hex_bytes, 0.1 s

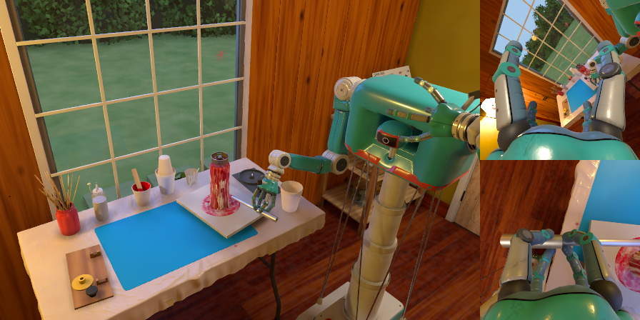R 103 915 1210, -35 82 -45, -18 41 89, 20, tips 0 -21 122, 14 0 122, 0 12 122, -19 0 122. L 428 345 864, -49 11 87, 87 14 47, 126, tips 0 73 123, 73 0 123, 0 -73 123, -73 0 123. Base. Camera 1101, 1 50 87, 100 -3 0

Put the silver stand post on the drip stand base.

800800800800800800F4C80080080080080080080080080080180080C8008008008008008000008008008008008008008008008008008008007A98027F1
